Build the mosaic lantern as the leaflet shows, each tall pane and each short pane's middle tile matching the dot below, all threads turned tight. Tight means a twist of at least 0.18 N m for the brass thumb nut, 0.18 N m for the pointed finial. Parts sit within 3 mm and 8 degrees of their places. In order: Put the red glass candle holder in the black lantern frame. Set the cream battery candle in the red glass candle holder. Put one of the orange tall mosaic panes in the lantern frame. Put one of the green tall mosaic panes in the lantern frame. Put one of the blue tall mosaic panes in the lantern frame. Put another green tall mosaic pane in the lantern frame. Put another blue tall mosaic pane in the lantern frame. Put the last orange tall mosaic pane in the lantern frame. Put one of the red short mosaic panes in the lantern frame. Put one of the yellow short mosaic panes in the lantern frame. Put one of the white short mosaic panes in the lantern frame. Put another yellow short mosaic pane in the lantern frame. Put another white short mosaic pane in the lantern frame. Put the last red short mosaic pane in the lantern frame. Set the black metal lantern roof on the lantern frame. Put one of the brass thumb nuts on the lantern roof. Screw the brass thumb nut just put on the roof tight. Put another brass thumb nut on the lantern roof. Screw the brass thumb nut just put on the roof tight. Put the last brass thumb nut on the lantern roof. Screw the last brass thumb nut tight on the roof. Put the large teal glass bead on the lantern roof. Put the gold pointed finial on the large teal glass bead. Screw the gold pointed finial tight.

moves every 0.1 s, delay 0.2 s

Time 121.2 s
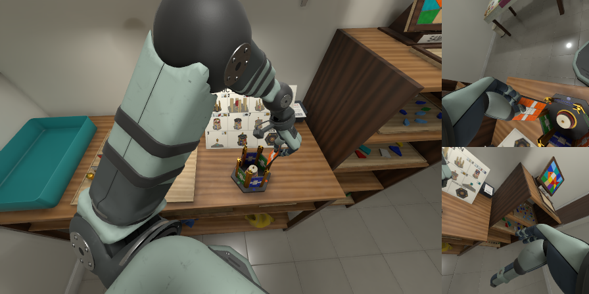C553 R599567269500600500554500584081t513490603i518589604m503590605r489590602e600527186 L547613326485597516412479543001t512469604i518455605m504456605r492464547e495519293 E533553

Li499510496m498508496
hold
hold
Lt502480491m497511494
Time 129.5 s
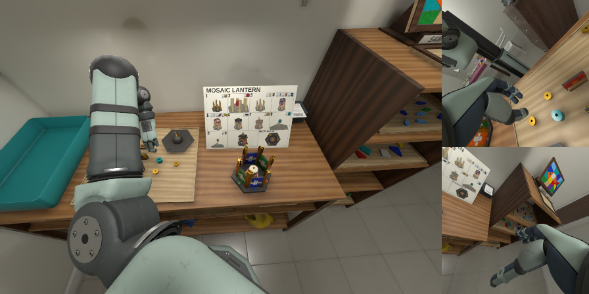C553 R600567269500600500554500584081t513490603i518589604m503590605r489590602e601528186 L426639349503600498480502598019t512476604i520445605m505445605r492466555e444554331 E533553

L463525486501508501500
L466524487501508501500
L473523489501506501500
L485520494501503501500
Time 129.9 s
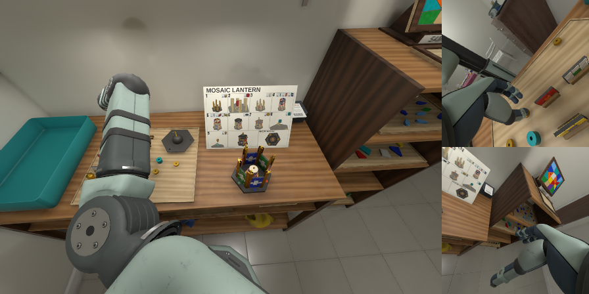C553 R600567269500600500554500584081t513490603i518589604m503590605r489590602e601528185 L410651343502600499493501600019t512476604i520445605m505445605r492466555e443566334 E533553

L496517497
L500509498
L500502499
hold
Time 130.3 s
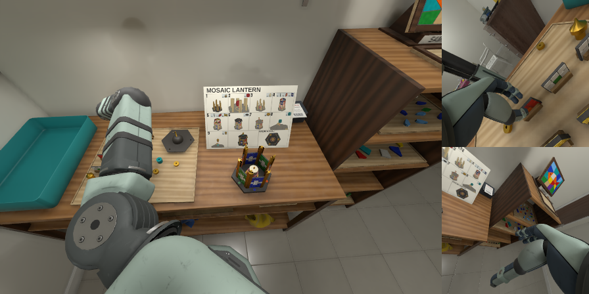C553 R600567269500600500554500584081t513490603i518589604m503590605r489590602e601528186 L404660341501600499497501600019t512476604i520445605m505445605r492466555e441572334 E533553

hold
hold
L501499499
hold
L502499498
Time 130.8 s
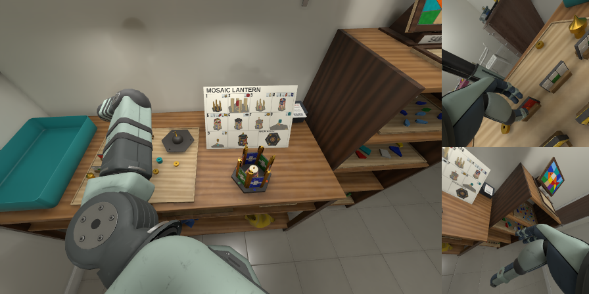C553 R600567269500600500554500584081t513490603i518589604m503590605r489590602e601528186 L404660341501600500497500600019t512476604i520445605m505445605r492466555e441572334 E533553

L503499498
hold
hold
L500503501i499501500m500501500
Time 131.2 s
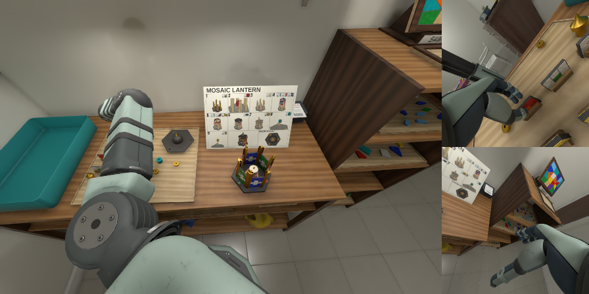C553 R600567269500600500554500584081t513490603i518589604m503590605r489590602e601528186 L405660341501600500497500600019t512476604i520445605m505445605r492466555e442572334 E533553

L500507503t500496500i499504500m500505500
L500505502501501500500i500505500m500505500
L500501500t500496500i500505500m500506500
Lt500496500i500505500m500506500
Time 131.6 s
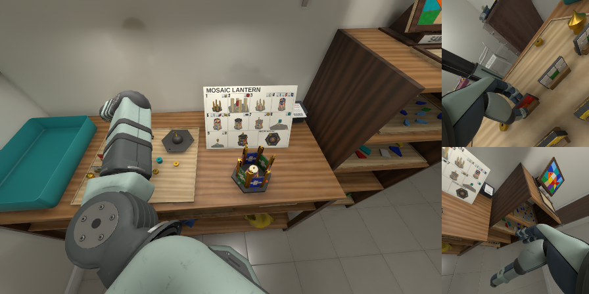C553 R600567269500600500554500584081t513490603i518589604m503590605r489590602e601528186 L405662342501600500497500600013t512474604i520448605m505449606r492466555e441574334 E533553

Lt500496500i500505500m500506500
Lt500496500i500506500m500506500
Lt500496500i500506500m500501499
Lt501493498i499503498m499505497
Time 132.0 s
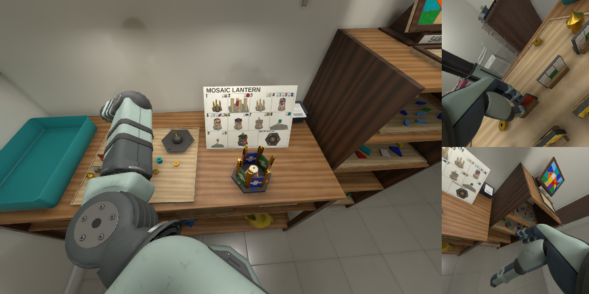C553 R600567269500600500554500584081t513490603i518589604m503590605r489590602e601528186 L405662342501600500497500600004t512470605i520454606m506454606r492466555e441574334 E533553

Lt502485494i498506496m499508495r500500498
Lt503479491i497509495m499511494
L500498499t502481491r500500497
L502489499500499500500t502481492i498511496m499512494
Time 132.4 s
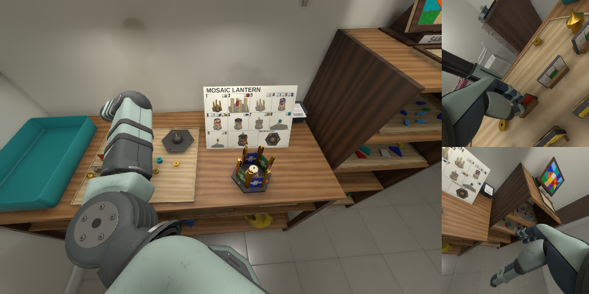C553 R600567269500600500554500584081t513490603i518589604m503590605r489590602e601528186 L405662342501600500497500600001t513468604i520454605m505455605r492466554e441574334 E533553

L506479500r500500498
L518473505501497500500r500500498
L532469510501493500500
L541465512501492500500t503480491i497509496r500500498
